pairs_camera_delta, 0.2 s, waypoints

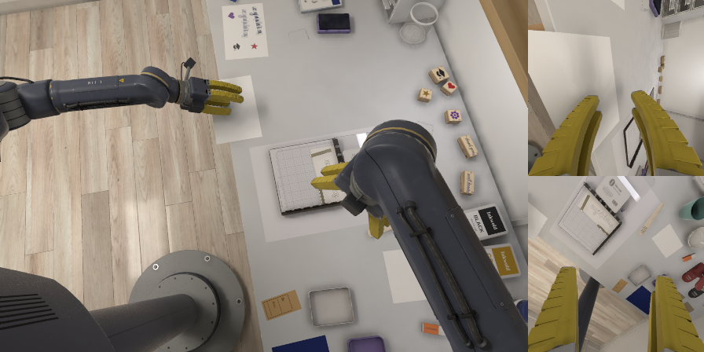R 164 51 644, 1 29 96, 74 64 -20, 110. L -89 -221 1000, 81 2 59, 56 -33 -76, 51. Camera 941, -1 -29 -96

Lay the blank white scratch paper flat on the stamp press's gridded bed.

R: position x=+0 y=+0 z=+0 | L: position x=-27 y=+4 z=-4 rotation rx=-0.1 ry=+0.1 rz=+0.2 grip=-1
